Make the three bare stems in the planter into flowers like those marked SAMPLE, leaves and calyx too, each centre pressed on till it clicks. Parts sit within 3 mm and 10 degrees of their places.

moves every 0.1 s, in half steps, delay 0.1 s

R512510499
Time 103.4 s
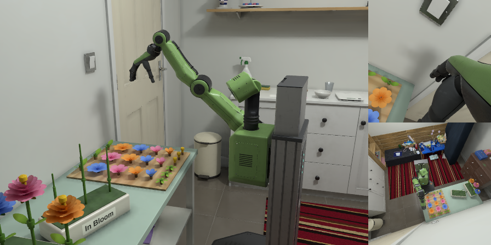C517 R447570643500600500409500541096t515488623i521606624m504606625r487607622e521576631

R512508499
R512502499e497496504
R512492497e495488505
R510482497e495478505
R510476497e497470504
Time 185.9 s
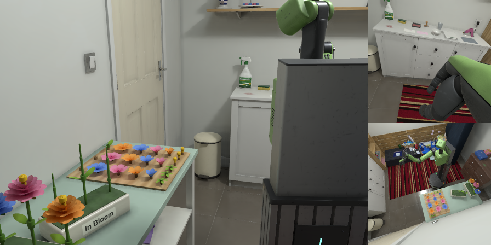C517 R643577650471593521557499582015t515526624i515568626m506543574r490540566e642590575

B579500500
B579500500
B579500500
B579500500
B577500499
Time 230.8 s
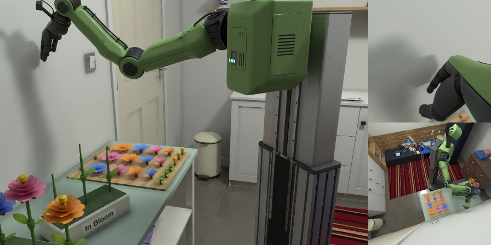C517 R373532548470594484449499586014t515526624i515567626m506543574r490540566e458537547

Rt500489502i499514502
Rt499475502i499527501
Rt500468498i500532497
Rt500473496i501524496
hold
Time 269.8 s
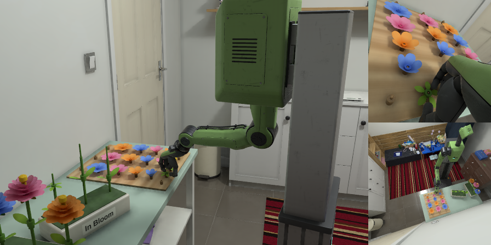C517 R481655560494600495436500577017t516524606i517568607m506544573r490541565e567592510

Rt500501500
Rt500502500i500497500m500500498r500500498
Rt500500501i500500501m500500501r500499500
Rt500503500i500498500m500500499r500500499
Rt501501500i500501500m500500502r500500502
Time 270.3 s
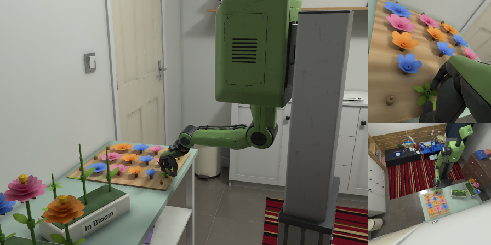C517 R480655560494600495436500577013t517527606i517566608m506543573r490540565e567592510

R502502498t500504500i500498500
Rt500501500m500500501r500500501
Rt500501499i500497499m500500498r500500497
Rt501502499m500500497
Ri501497499m500500497r500500497
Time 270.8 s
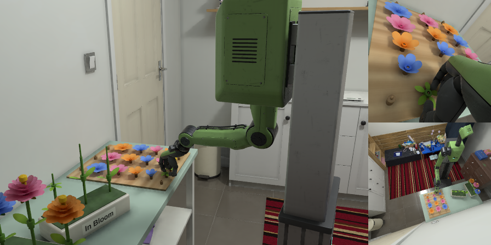C517 R480655560494600495436500577012t517528606i517566608m506543573r490540564e567592509

R502496500m500500497r500500497
R502490500t501503499i501496499m500500497
R502488500m500500497r500500497
R504486500500502500500r500501498
R504480500t500502500
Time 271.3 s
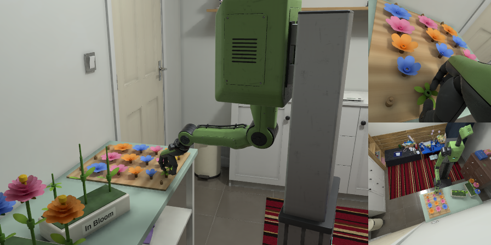C517 R480653560494600495437500577010t518529606i518564607m506543568r490540560e567592510

R502470500500502500500r500501500
R498458498500502500500i500498499
R492444497
R477430491
R460420485500496502500
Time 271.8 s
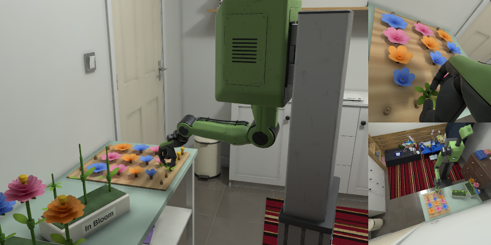C517 R479643560494600495438500578010t518529606i518564607m506543567r490541560e568591510

R451414478500492500500
R449410476500490500500
R452406474500488500500
R458404471500488500500
R466404468500488500500
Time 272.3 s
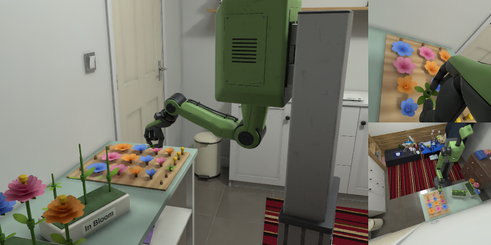C517 R465617554494600495431499573010t518529606i518564607m506543567r490542560e554591510

R472404467500488500500
R480410466500486500500
R486414467500486500500
R492428469500488500500
R497442474498492500500
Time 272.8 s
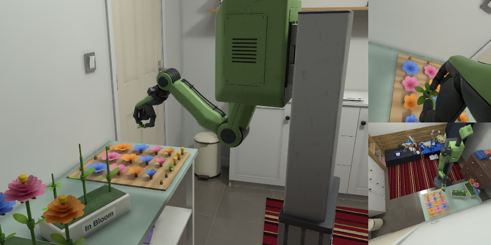C517 R460595545494600495424499565010t518529606i518564607m506543567r490542560e540589509

R500460480498494500500
R501472488500494500500
R503488494
R504496498
hold
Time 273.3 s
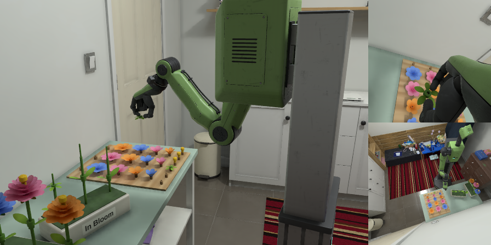C517 R459588543495600494421499562010t518529606i518564607m506543567r490542560e536588509

hold
B499500502
B497500507
B495500514
B491500523
R502500498 B488500532
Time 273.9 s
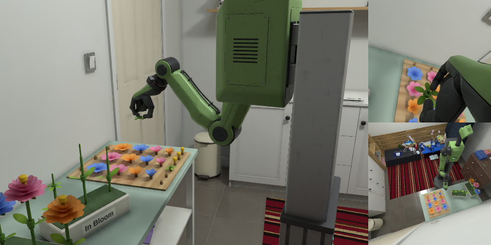C517 R459588541495600494420499561010t518529606i518564607m506543567r490542560e536588508

B485499539
B484499544
B482499548
B479499555
B476498562
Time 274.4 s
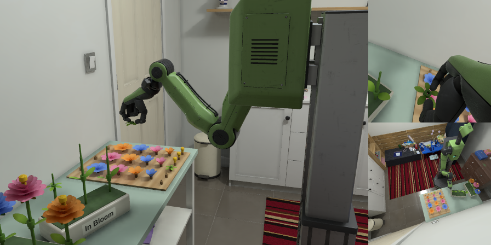C517 R453588520496600493412499547010t518529606i518564607m506543567r490542560e534588499

R506500497 B474498567
B472498571
B470498575
B469498580
R502500500 B467497584
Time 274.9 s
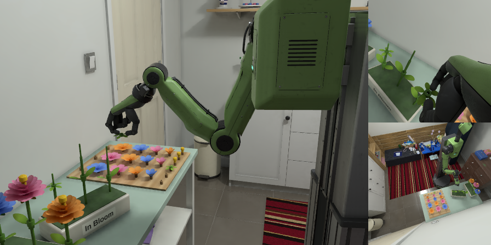C517 R450588490497600492403499526010t518529606i518564607m506543567r490542560e534588489

B466497587
B463497590
R495506474502500500500 B465497588
B466497589
B466497589
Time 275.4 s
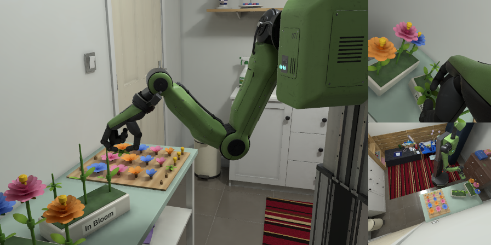C517 R456589456500600490400500495010t518529606i518564607m506543567r490542560e538588475

B466497587
B465497585
R504510467 B465498583
B468498581
B470498578
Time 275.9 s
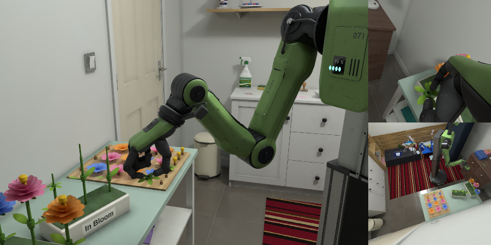C517 R481586413501600493406498465010t518529606i518564607m506543567r490542560e546588461

B472498575
B474498569
B476498564
R501502494 B478498557
B480499551
